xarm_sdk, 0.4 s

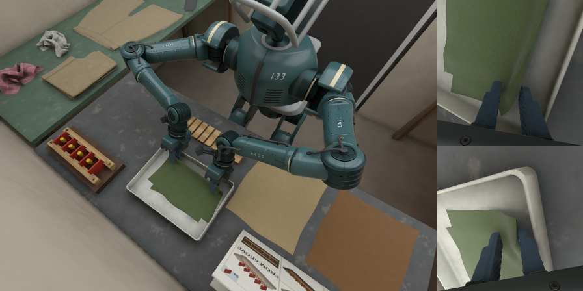R 460 -154 829, 42 0 -91, -91 0 -42, 22. L 463 41 831, 42 0 -91, -91 0 -42, 24. Base. Camera 646 223 1576, -38 -31 -87, -57 82 -4
right.set_servo_cartesian([460.0, -154.4, 829.4, -154.9, 0.2, -90.1])
right.set_gripper_position(169)
left.set_servo_cartesian([463.3, 41.1, 830.6, -154.9, -0.3, -90.0])
left.set_gripper_position(182)
base.move(0.0, 0.0, 0.0)

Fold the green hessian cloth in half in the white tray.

right.set_servo_cartesian([458.0, -154.3, 834.6, -155.0, 0.2, -90.1])
right.set_gripper_position(183)
left.set_servo_cartesian([461.2, 41.2, 836.5, -154.9, -0.3, -90.0])
left.set_gripper_position(187)
base.move(0.0, -0.2, 0.0)
